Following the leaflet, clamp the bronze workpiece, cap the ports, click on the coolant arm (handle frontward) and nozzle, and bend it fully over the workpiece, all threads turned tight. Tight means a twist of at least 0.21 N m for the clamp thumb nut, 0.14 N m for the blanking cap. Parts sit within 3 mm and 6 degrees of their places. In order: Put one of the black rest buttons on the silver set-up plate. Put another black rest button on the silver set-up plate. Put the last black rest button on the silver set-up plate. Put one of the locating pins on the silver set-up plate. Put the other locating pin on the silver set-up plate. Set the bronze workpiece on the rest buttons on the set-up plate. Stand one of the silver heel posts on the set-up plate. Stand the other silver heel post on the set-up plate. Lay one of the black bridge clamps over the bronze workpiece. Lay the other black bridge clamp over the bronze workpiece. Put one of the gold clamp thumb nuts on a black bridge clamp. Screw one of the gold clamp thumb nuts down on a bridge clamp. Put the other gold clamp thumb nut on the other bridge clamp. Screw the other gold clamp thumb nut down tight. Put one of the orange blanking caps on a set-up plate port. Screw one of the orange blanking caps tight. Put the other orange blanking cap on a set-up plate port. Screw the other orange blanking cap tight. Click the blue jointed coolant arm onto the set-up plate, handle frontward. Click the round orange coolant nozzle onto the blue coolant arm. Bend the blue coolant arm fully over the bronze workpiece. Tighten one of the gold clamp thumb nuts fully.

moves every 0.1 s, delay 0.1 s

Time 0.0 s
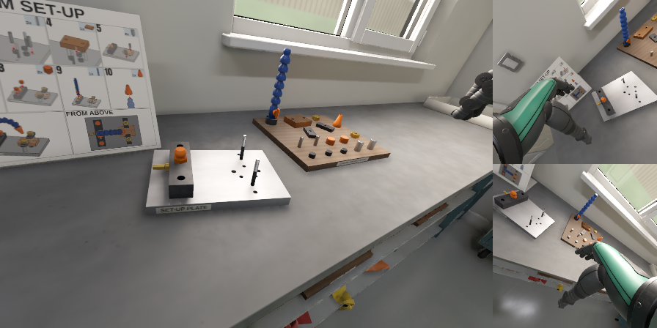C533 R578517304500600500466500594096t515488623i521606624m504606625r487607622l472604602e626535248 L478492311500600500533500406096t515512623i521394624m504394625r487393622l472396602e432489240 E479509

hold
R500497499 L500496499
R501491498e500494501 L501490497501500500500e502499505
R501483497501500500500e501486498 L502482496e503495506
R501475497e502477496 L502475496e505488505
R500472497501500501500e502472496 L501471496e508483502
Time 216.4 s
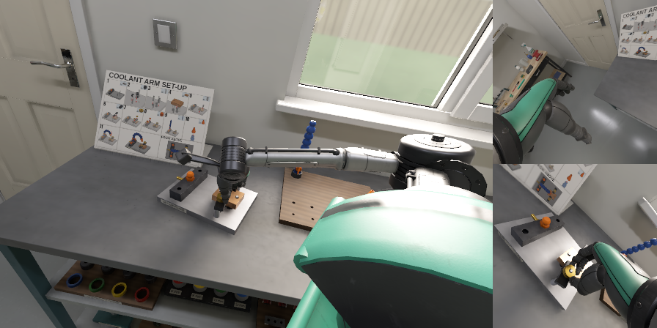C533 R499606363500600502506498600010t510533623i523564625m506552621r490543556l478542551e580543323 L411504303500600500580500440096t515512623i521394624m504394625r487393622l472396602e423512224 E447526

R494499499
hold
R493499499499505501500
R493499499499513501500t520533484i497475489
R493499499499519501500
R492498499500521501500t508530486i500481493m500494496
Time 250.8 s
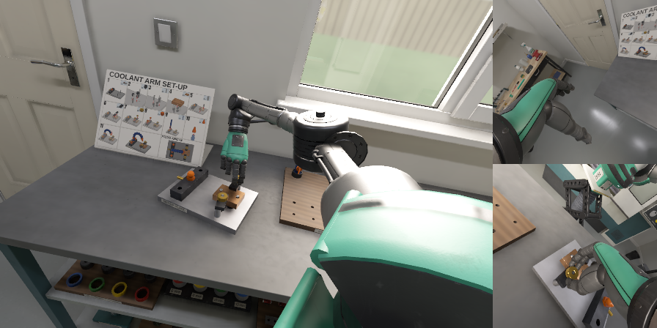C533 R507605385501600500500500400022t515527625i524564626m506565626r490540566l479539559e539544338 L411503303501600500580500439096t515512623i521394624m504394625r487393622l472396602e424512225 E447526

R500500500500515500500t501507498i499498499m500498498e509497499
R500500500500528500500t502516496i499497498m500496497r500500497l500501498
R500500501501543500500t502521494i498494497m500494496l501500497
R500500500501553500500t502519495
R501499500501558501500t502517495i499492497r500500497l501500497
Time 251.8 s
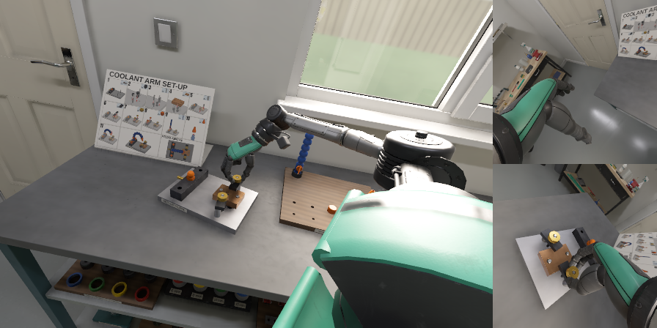C533 R507605385502600500401502490019t515529624i524563625m505563625r490540559l479539554e576544327 L411503303501600500580500439096t515512623i521394624m504394625r487393622l472396602e424512225 E447526

R500499501501550501500t503516495r500501498l500501498
R500499501502546500500
R500499501501544500500e512498490
R499499501501544501500t501516495m500494498r500501498l500501499
R499499501501545501500
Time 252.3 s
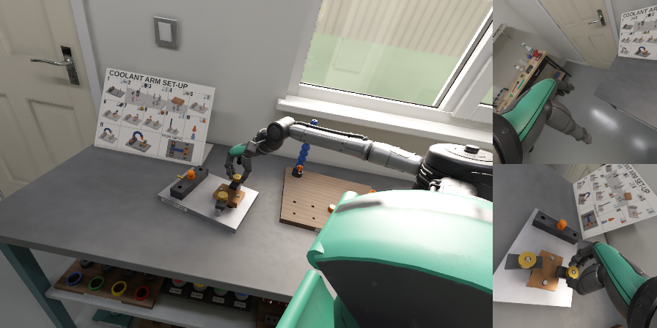C533 R507605385502600499426502567019t516529624i524564625m505563625r490541557l478540552e588544317 L411503303501600500580500439096t515512623i521394624m504394625r487393622l472396602e424512225 E447526

R499499501501547500500
R499499502501552500500
R500499502501556500500
R500499502501558500500
R500499502501559499500
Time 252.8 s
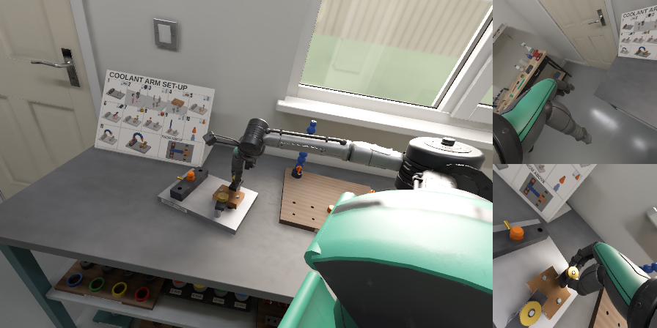C533 R506606385500600500504500600019t515528624i524563625m505562625r490542556l478541551e583543322 L411504303500600500580500440096t515512623i521394624m504394625r487393622l472396602e424512225 E447526

R500499502500559499500
R500499501500559499500e450499526
R500499501500559499500
R501499500500556499500
R501499500500548499500
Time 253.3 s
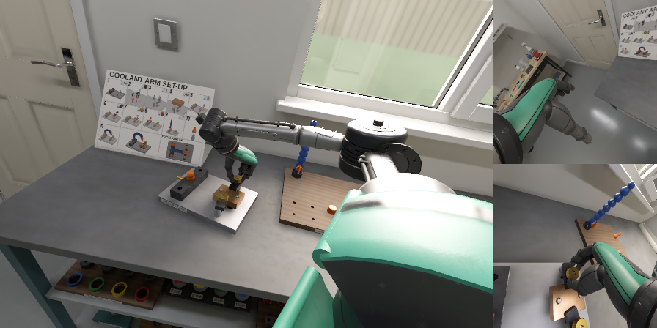C533 R507605386500600501587500549019t513528624i524562625m505563625r490542556l478541551e562543334 L411503303500600500580500440096t515512623i521394624m504394625r487393622l472396602e424512225 E447526

R501499500499535499500t506518495m501494498r499501500l500501500
R500499500499519500500
hold
hold
R500499500
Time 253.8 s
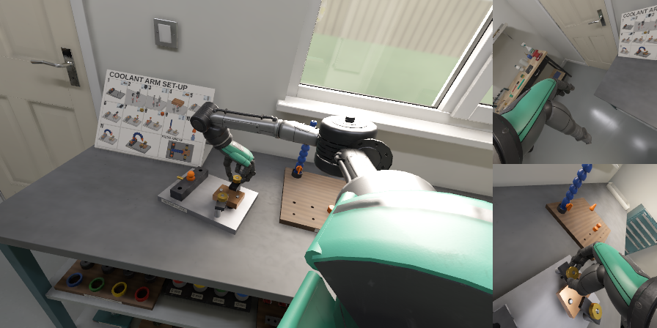C533 R507605386501600501599499510019t513528624i524562625m506563625r489543556l478542551e550545337 L411503303500600500580500440096t515512623i521394624m504394625r487393622l472396602e424512225 E447526

Rt505515496i498493498m500494498
Rt502506499i499497499m500498499
R500499500499499500500t500499500i500501500m500501500
R500499500499498500500t500499500
R500500500499497500500t500498500i500502500m500502500
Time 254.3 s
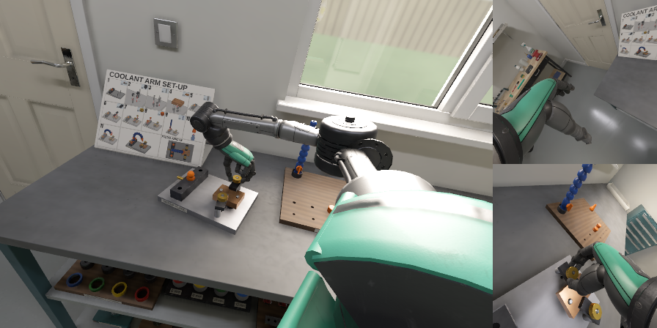C533 R507605386501600500599499511022t513527624i524564626m506564625r489543556l478542551e551545337 L411503303501600500580500440096t515512623i521394624m504394625r487393622l472396602e424512225 E447526

R500500500500488500500t500498500i500502500m500502500
R500500500500475500500t500496500i500505500m500505500
R500499500499460500500t501496500i500506500m500507500r500500503l500500503
R500499500499449500500t502498500m500505500r500499504l501498505
R500499500499443500500m500502500r501498507l501497505
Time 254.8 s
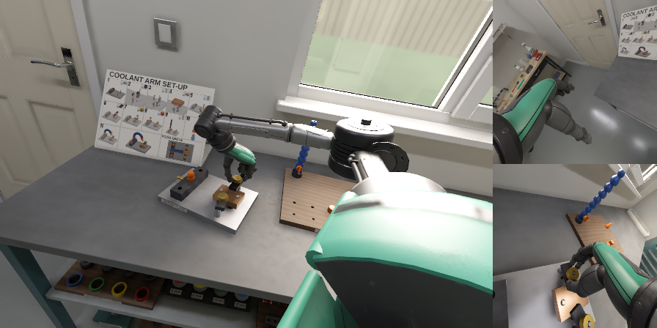C533 R507605386501600500586499550032t513523624i524569625m506570625r489543558l478542552e557544335 L411504303501600500580500439096t515512623i521394624m504394625r487393622l472396602e424512225 E447526

R500500499500441500500l501498505
R500499499500441500500r500500503l500500503
R500499499499441500500r500500502l500500502
R500500499499442500500r500500502l500500502e538499473
R500500499499443501500
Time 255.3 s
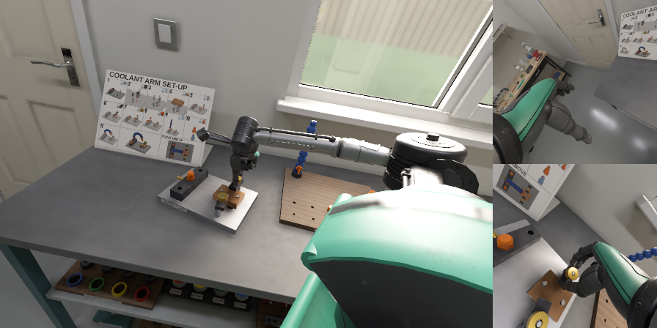C533 R506605386502600499502501600033t515523624i524571626m506571625r490541564l478539558e579543325 L411503303501600500580500439096t515512623i521394624m504394625r487393622l472396602e424512225 E447526

R501500499499447501500l501500501
R501499500499452501500r500499501e514503488
R501500500499456501500
R500499501499457502500
R501501500499457501500
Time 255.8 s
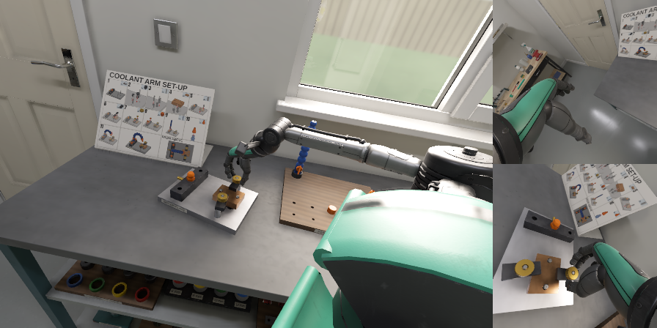C533 R506606385503600500425502566033t515523624i524571626m506571625r490540566l479539560e588544317 L411504303500600500580500439096t515512623i521394624m504394625r487393622l472396602e424512225 E447526

R500500501499455501500
R500499500498451501500
R500499500498448501500
R499499499499444501500
R499499499499442500500
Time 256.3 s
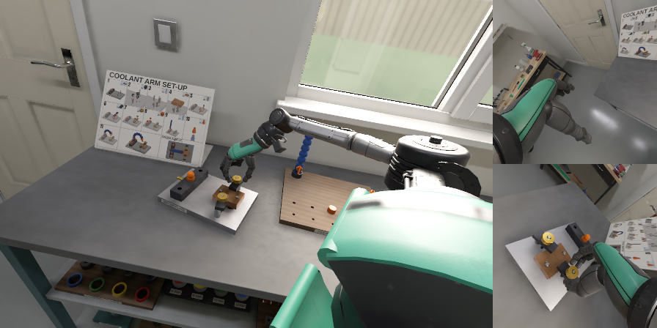C533 R507606385501600500401501488033t515523624i524571626m506571625r490540566l479539560e580544324 L411504303500600500580500440096t515512623i521394624m504394625r487393622l472396602e423512225 E447526

R499499499498441500500
R500500499498441500500e437497525
R500500499499441499500
R500498500499443499500
R500500499499451498500
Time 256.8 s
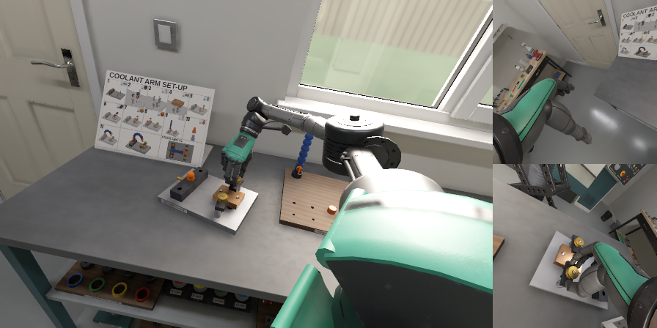C533 R507606385500600501459501409033t515523624i524571626m506571625r490540566l479539560e553543336 L411504303500600500580500440096t515512623i521394624m504394625r487393622l472396602e423512225 E447526

R500500499499462499500
R500499499499479499500
hold
R500500500500499499500
R501500500
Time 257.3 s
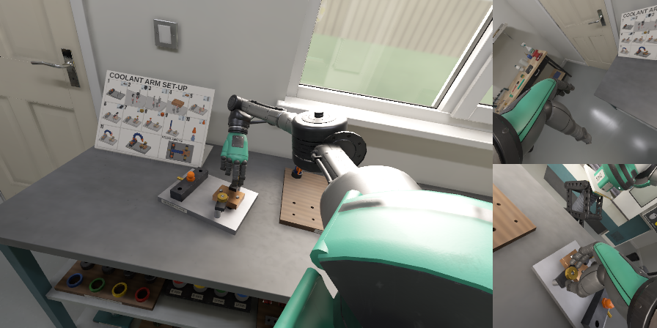C533 R507605385500600500502500400033t515523624i524571626m506571625r490540566l479539560e538544338 L411504303501600500580500440096t515512623i521394624m504394625r487393622l472396602e423512225 E447526

Ri500499500m500499500
Rt500505500i500495500m500495500
R500500500500501499500m500495500
R500500500500502499500i500494500m500495500
R500500499500502500500t500499500i500494500m500495500
Ri500494500m500495500
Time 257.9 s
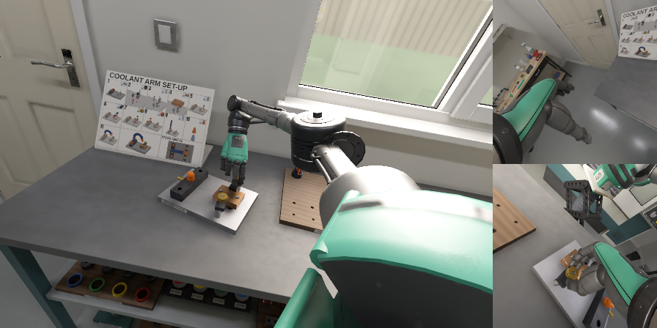C533 R507606385501600500501500400024t515526624i524565626m506566625r490540566l479539560e538544338 L411504303501600500580500440096t515512623i521394624m504394625r487393622l472396602e424512225 E447526

R500499500500502500500i500494500m500495500
R500499500500510500500i500499500m500494500
R500500500501523500500t501506499i499496498m500497498
R501500500501537500500t501513497i498494497m500495497r500500497l500500498
R501500501501550500500t502519496i498491497m500493496e548497493
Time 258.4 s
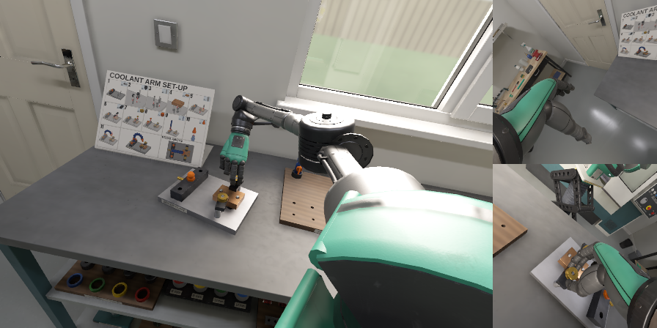C533 R507606385501600500480501402022t514525624i524561625m506562626r490540566l479539560e542545338 L411504303501600500580500440096t515512623i521394624m504394625r487393622l472396602e424512225 E447526

R500499501501557501500m500492496r500500497l501500497
R500499500501559501500t502515496m499490496r500500497l501500497
R500499501501560501500r500500497
R500499501501560501500r500500497l500500498
R500499501501559502500r500500497l500500498
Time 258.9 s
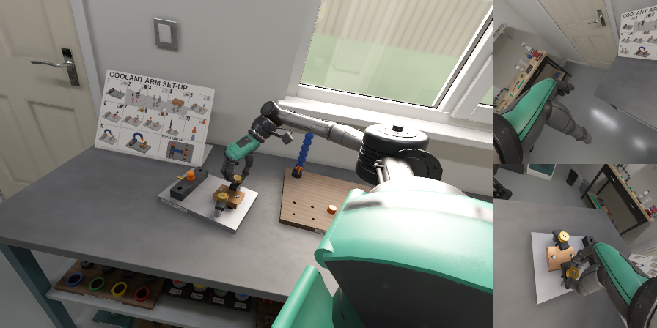C533 R507606385503600500407502462019t515528624i524561625m506563625r490540561l479539555e569544331 L411503303501600500580500439096t515512623i521394624m504394625r487393622l472396602e424512225 E447526

R501499501501556502500
R501499502501553501500r500501497l500501498
R501499502502549500500
R501499501502546500500
R501499501502544501500m500491496r499501499l500501499e508499493
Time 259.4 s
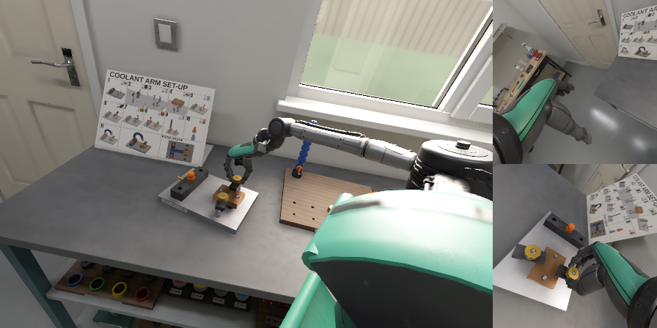C533 R506606385502600499414502551019t515528624i524561625m506562625r491541557l479540553e587543319 L411504303501600500580500440096t515512623i521394624m504394625r487393622l472396602e424512225 E447526

R501499501501544501500
R501499501501545500500
R500499501501549500500t500515496r500501499l500501499
R500499502501553500500
R501499502501557500500
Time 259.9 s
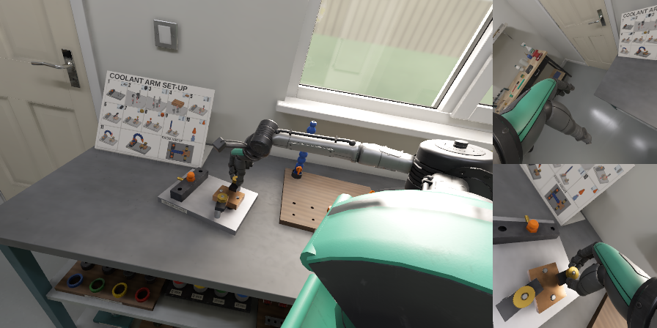C533 R506606385501600499477501597019t515527624i524561625m506562625r490542556l478542551e586543319 L410504303501600500580500440096t515512623i521394624m504394625r487393622l472396602e423512225 E447526

R501499501501558500500
R501499501501559500500
R501499500500559500500
R501499500500559499500
R500499499500558499500e453502518
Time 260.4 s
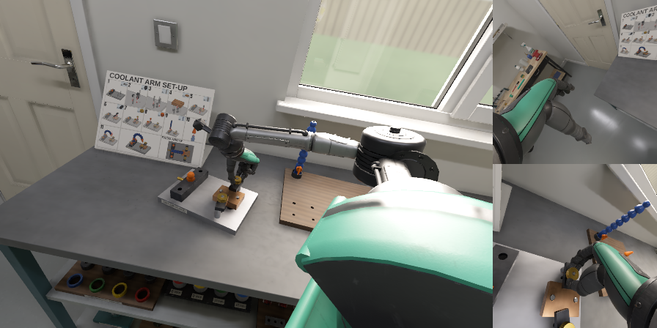C533 R507606386500600500570500571019t513527624i524560625m506562625r490542556l478542551e568545331 L410504303500600500580500440096t515512623i521394624m504394625r487393622l472396602e423512225 E447526

R500499499500551499500t503517495i499494498r500501500
R500499499500541500500
R500499499500524500500
hold
R500499499499501500500t504510498i499496499m499493498
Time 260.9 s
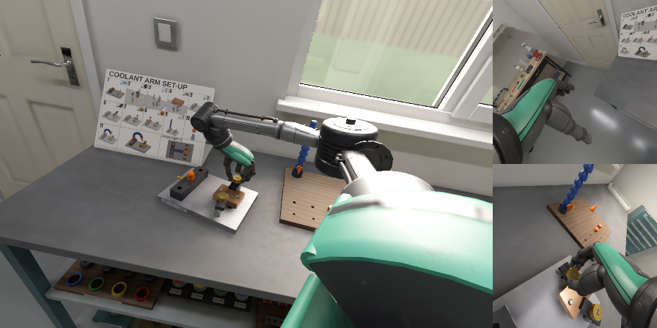C533 R507605386501600501599499510019t513527624i524560625m506563625r490543556l478542551e551545337 L411503303501600500580500440096t515512623i521394624m504394625r487393622l472396602e424512225 E447526

Rm499493497
R500499499500500500500
Ri499495498
hold
Rt501506499i500497499m500497499
R500499500500499500500t500501500i500499500m500499500
Rt500499500i500501500m500501500
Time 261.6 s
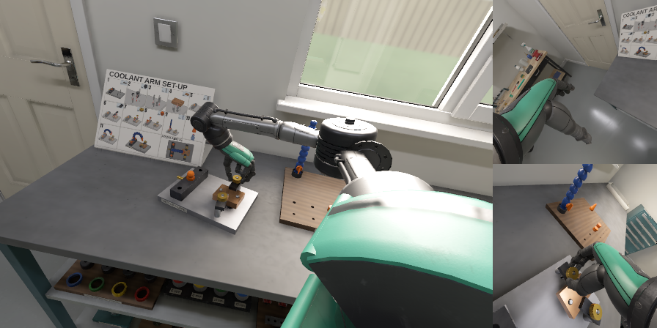C533 R507605386501600500599499510020t515527624i524561625m506562625r490543556l478542551e551546337 L411503303501600500580500439096t515512623i521394624m504394625r487393622l472396602e424512225 E447526

R500499500500498500500t500499500i500502500m500502500
R501500500500492500500t500498500i500502500m500502500
R501500500500480500500t500497500i500503500m500503500
R501499500500466500500t500495500i500509500m500506500r500498502l500499501
R500499500499453500500i500508500r500497504l501498505
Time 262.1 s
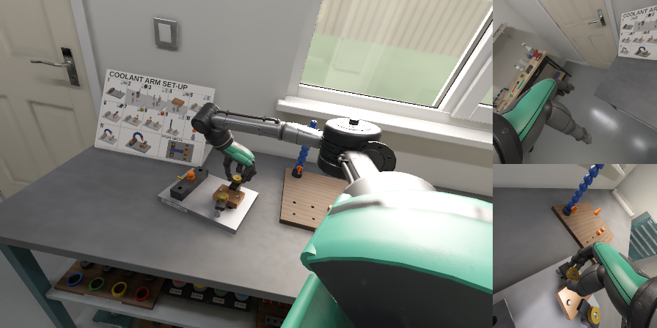C533 R507605386501600500597499523025t515524624i524564626m506565626r490543556l478542551e554545336 L411503303501600500580500440096t515512623i521394624m504394625r487393622l472396602e424512225 E447526

R500499500499445500500t500499500r500498506l500499503
R500499500500442500500t501502500i500501500m501502500l501498506
R500499500500441500500r500500503
R500500500500441500500r500500502
R500499500500442500500r500500502l500500502
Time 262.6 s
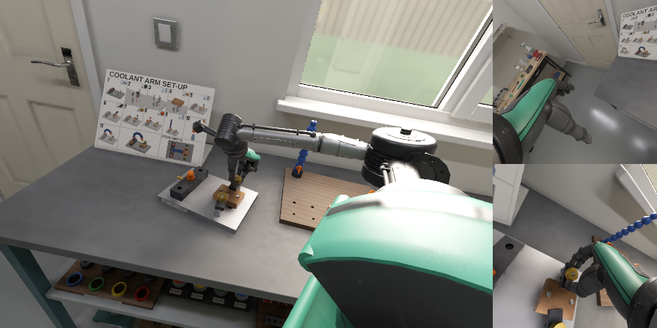C533 R507605386501600500540500592034t515522624i524571626m506571626r490540562l479539557e574544328 L411503303501600500580500439096t515512623i521394624m504394625r487393622l472396602e424512225 E447526

R500499500499443501500r500500502e533498475
R500499499499445501500r500500502
R500500500499450502500r500500502
R501500500499454501500
R500499501499456501500e501502499
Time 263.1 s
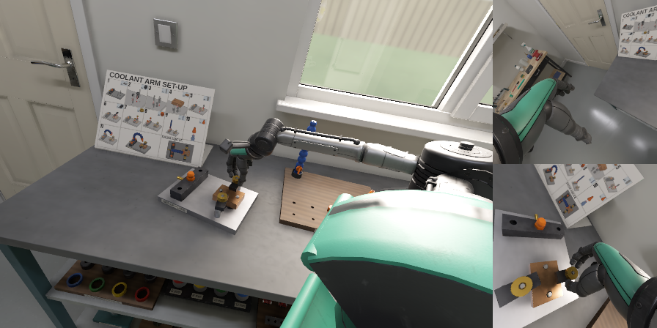C533 R506606385502600499447502585033t515523624i524571626m507571626r490540565l479539559e588543318 L411504303501600500580500439096t515512623i521394624m504394625r487393622l472396602e423512225 E447526

R500499501500457501500
R500499500499457501500
R500499500499453501500
R500499499499449501500
R499499499499445501500
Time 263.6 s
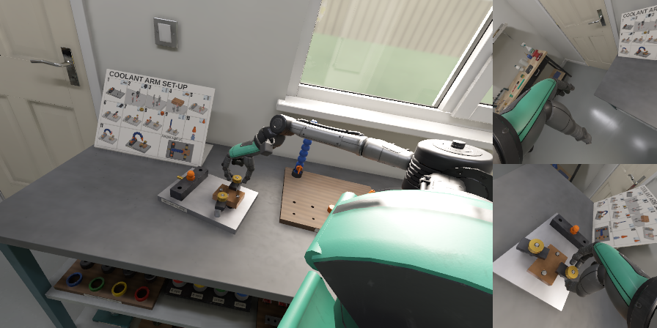C533 R507605385502600500403502523033t515523624i524571626m507571626r490540566l479539559e584543321 L411503303501600500580500440096t515512623i521394624m504394625r487393622l472396602e424512225 E447526

R499500499498443500500
R499500499498441500500e445499530
R500500499499441500500
R500498500500441500500
R501500499499441499500
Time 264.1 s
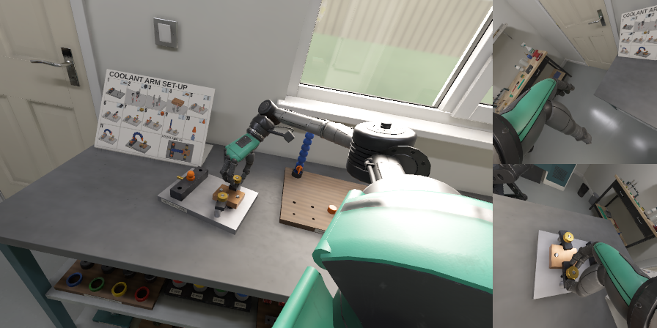C533 R507605385500600501427500432033t515523624i524571626m507571626r490540566l479539559e562544334 L411503303500600500580500439096t515512623i521394624m504394625r487393622l472396602e424512224 E447526

R500500499499447498500
R500500499499457498500e459499505
R501500499500472498500
R501499500500487498500
hold
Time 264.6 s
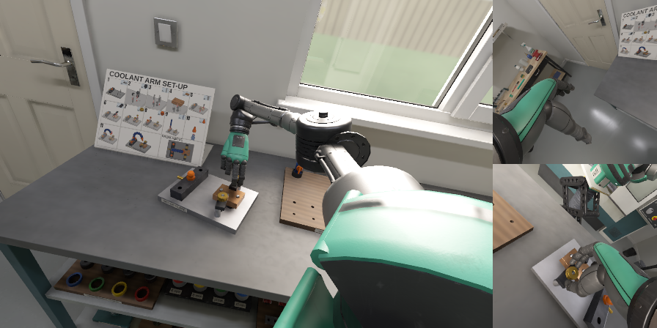C533 R507605385500600500500500400033t515523624i524571626m507571626r490540566l479539559e540544338 L411503303501600500580500440096t515512623i521394624m504394625r487393622l472396602e424512225 E447526

hold
hold
R500500499500501500500t500504500i500495500m500495500
R500499499500502500500t500505500i500494500m500494500
Ri500494500m500494500
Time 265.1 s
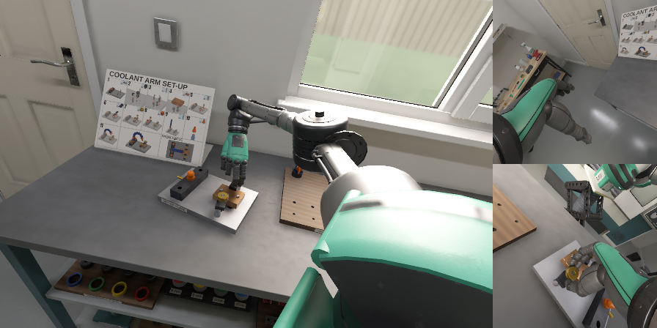C533 R507605385501600500502500400029t515525624i524569626m507569626r490540566l479539559e539544338 L411503303501600500580500439096t515512623i521394624m504394625r487393622l472396602e424512225 E447526

R500499500500502500500t499500500i499494500m500494500
R500500500t500499500i499494500m500494500
R500500500500504500500i500494500m500494500
R500500500501515500500t500504499i500498499m500497498
R500500500501528500500t501511498i499495498m499495497r500500498l500500499
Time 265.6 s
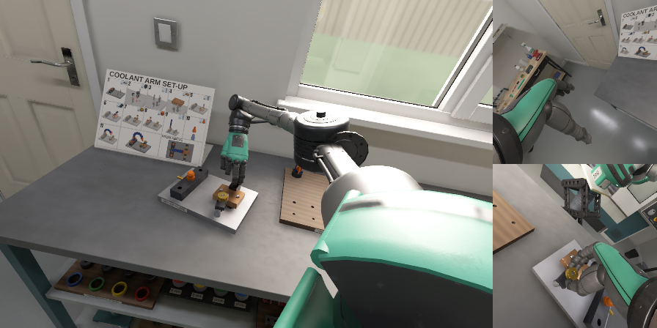C533 R507605385501600500496500400022t515525625i524561626m507563627r490540566l479539559e539544339 L411503303501600500580500440096t515512623i521394624m504394625r487393622l472396602e424512225 E447526

R501500501501543500500t501517496i498493497m499492496r500500497l501500497
R500500501501553501500t502518495i498492497m499490496
R500499501501558501500i499491497r500500497
R500499501501560501500r500500497l501500498
R500499502501560501500t501515496l500500498
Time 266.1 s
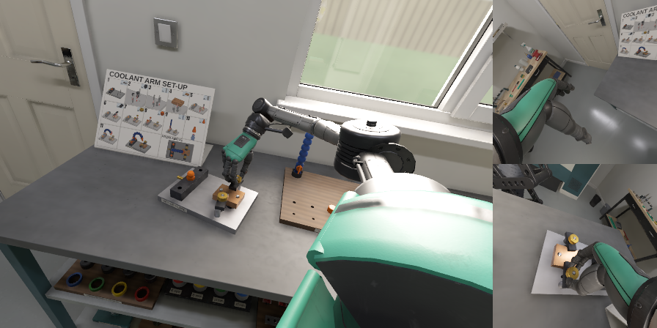C533 R507605385502600500425502434019t515528624i524561625m506563626r490540562l479539556e559544335 L411503303501600500580500439096t515512623i521394624m504394625r487393622l472396602e424512225 E447526

R501499502501560501500r500500497l500500498
R501499502501558501500r500500497l500500498
R501499502501555501500
R501499502502551501500r500501498l500501498
R501499502502546501500
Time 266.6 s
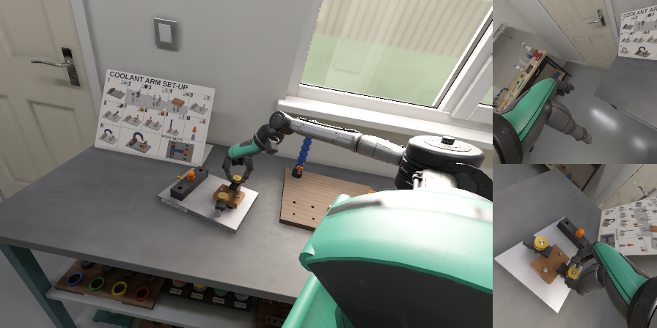C533 R507606385502600499404502527019t516528624i525561625m506563626r491540559l479539553e583543322 L411503303501600500580500439096t515512623i521394624m504394625r487393622l472396602e424512225 E447526

R501499501502543501500e512497489
R501499501501543501500t500516495r499501499l500501499
R501499501501544501500
R501499502501546500500
R501499502501550500500m500491496r500501499l500501499
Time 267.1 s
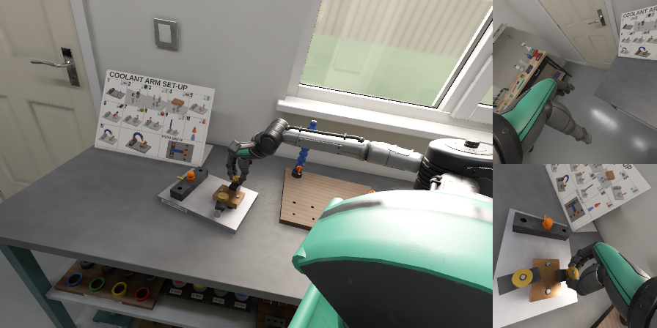C533 R506606385501600499449501586019t516528624i525561625m506562626r490541557l478541552e588541317 L411503303501600500580500439096t515512623i521394624m504394625r487393622l472396602e424512225 E447526

R501499502501555500500
R501499501501558500500
R501499501501559500500
R501499501501559500500
R501499500500559499500e452505525
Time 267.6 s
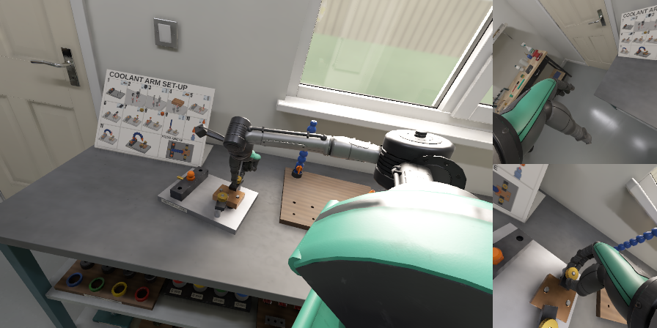C533 R507606386500600500542500591019t515526624i524559625m507562625r490542556l478542551e576543327 L411503303500600500580500440096t515512623i521394624m504394625r487393622l472396602e424512225 E447526

R501499499500559499500t502518495i498494498r500501499
R500499499500556499500
R500500499500548500500
R500499499499536500500
R500499499499520500500
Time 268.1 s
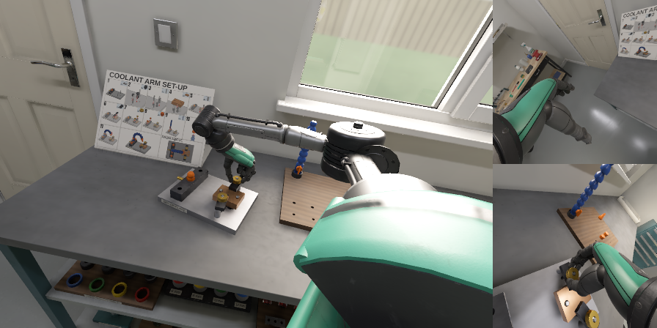C533 R507606386501600501598499521019t513527624i524559625m507562625r490543556l478542551e554547336 L411504303500600500580500440096t515512623i521394624m504394625r487393622l472396602e424512225 E447526

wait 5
R499499499
hold
hold
Rt502511497i499495498m500494498
R500499500500499500500t500503500i500499500m500499500
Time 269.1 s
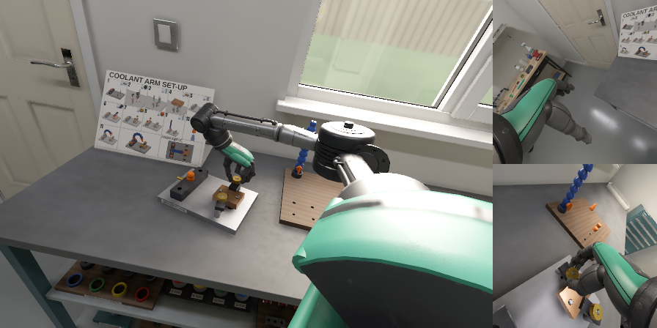C533 R507606386501600500599499510019t514527624i524560625m507563625r490543556l478542551e550547337 L411504303501600500580500440096t515512623i521394624m504394625r487393622l472396602e423512225 E447526

R500499500500498500500t500499500i500501500m500501500
R500499500500496500500t500498500i500501500m500501500
R500499500500486500500t500498500i500502500m500502500
R500499500500473500500t500497500i500502500m500502500
R500499500500459500500t500495500i500508500m500507499r500499502l500499501
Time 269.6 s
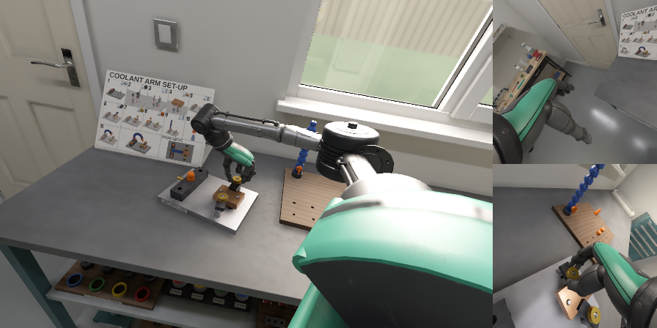C533 R507606386501600500597499524024t514525624i524563626m507565626r490543556l478542551e552547337 L411504303501600500580500440096t515512623i521394624m504394625r487393622l472396602e424512225 E447526

R500500500500449500500t501497500m500506499r500498506l501497503
R501500500500444500500t501500500r500499504l500499504
R501499500500443500500t501501500m500501500r500497504l500499503
R500499500499443500500r500499505l500500506
R499499500499444500500e541494475
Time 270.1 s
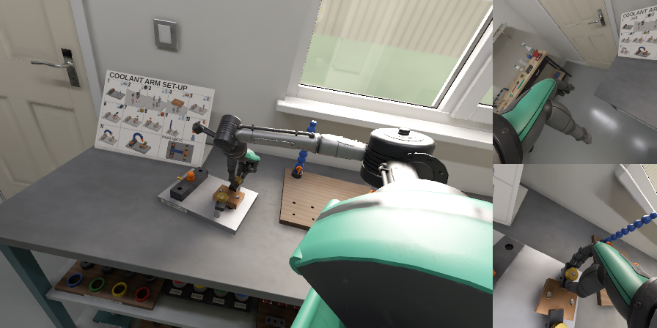C533 R507606386501600500541499591033t515522624i524570626m507571625r490540561l478540555e571545330 L411504303501600500580500439096t515512623i521394624m504394625r487393622l472396602e424512225 E447526

R500500500500444501500l501499504
R500500500500444501500r500500502e530497476
R501498500499448501500r500500501
R501498500499453501500
R501501500499456501500
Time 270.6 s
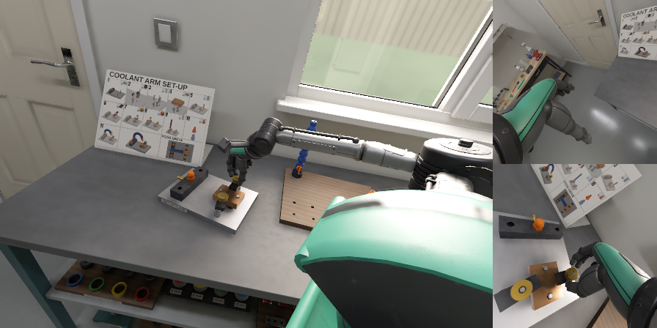C533 R506606385502600500450501586033t515522624i524570626m507571625r490540566l479539560e587542318 L411503303500600500580500439096t515512623i521394624m504394625r487393622l472396602e424512225 E447526

R500500501499458501500e501505500
R500499501499458501500
R500499500499456501500
R500500499499453501500
R499499499499450501500
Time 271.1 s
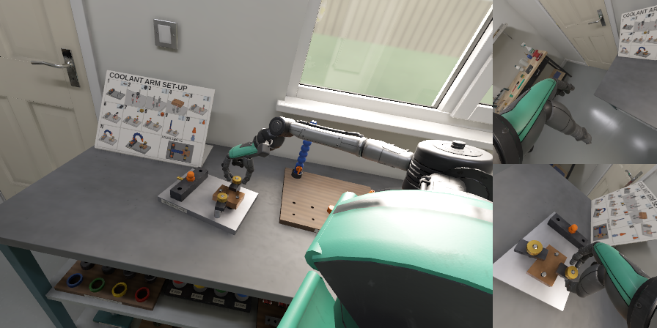C533 R506606385502600500404502528033t515522624i524570626m507571625r490540566l479539560e585543320 L411504303500600500580500440096t515512623i521394624m504394625r487393622l472396602e423512225 E447526

R499499499499446501500
R500500499499444500500
R500500499499443500500
R500500499499443499500
R500500499499443499500
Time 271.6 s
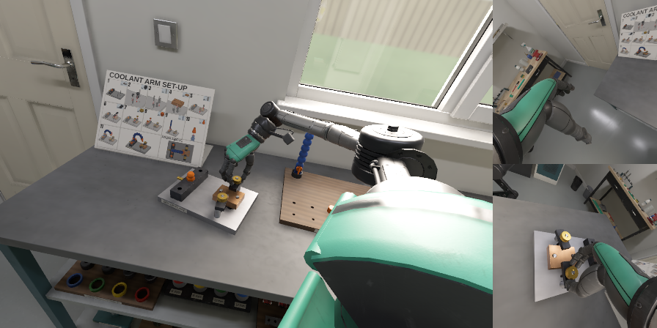C533 R507606385500600501421500439033t515522624i524570626m507571625r490540566l479539560e567544332 L411504303500600500580500440096t515512623i521394624m504394625r487393622l472396602e423512225 E447526

R500500499499443499500e439502515
R500500499499443499500
R501499499499447498500
R501500499499456498500
R501500499500469498500
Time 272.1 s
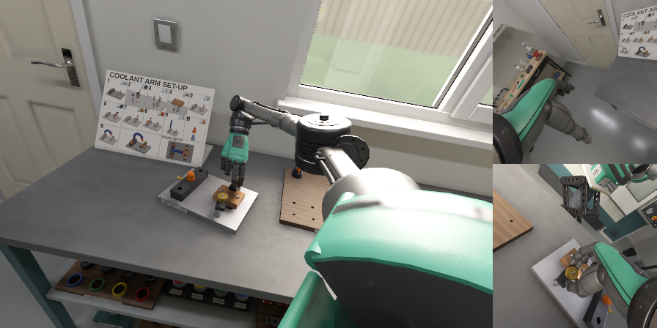C533 R507606385499600500504500400033t515522624i524570626m507571625r490540566l479539560e541546338 L411504303501600500580500440096t515512623i521394624m504394625r487393622l472396602e424512225 E447526

R501500500500484498500
R501499500500494499500
hold
hold
hold
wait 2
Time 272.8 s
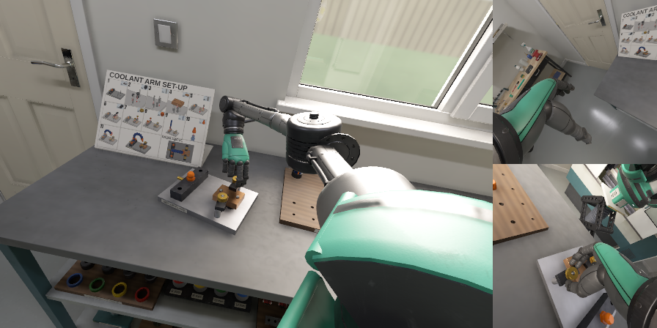C533 R507606385500600500525500403033t515522624i524570626m507571625r490540566l479539560e536546338 L411504303501600500580500440096t515512623i521394624m504394625r487393622l472396602e424512225 E447526

hold
hold
R501501500
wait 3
Rt500505500i500494500m500495500
R500499500500501500500
R500499500500502500500i500494500m500495500
